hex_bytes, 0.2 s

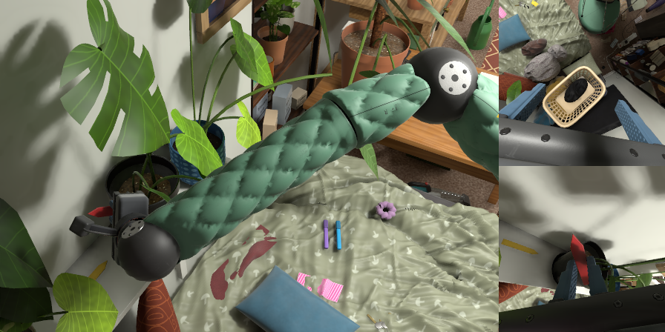R -232 722 593, -44 50 74, 7 -81 58, 17. L 318 641 155, 0 100 0, 28 0 -96, 110. Camera 2160, 0 71 70, 100 -1 0

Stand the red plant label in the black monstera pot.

7ED89E8896F9775B8CE30801800800800800800000
